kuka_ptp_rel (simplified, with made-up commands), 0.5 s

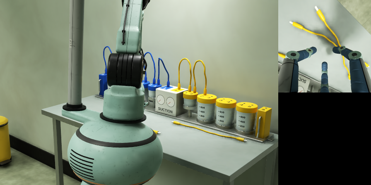R joints -39 40 111 -10 28 -50, 355 282 83, 0 -4 -100, -12 99 -4, 51, tips 0 -33 146, 29 17 147, -29 17 146. Torso joints 315. Base. Camera -970 -918 676, 72 64 -27, 67 -75 0

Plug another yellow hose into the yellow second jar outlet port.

GRIP(51.3)
SET_base({forward 0.7, left -72.9, turn_left -0.09})
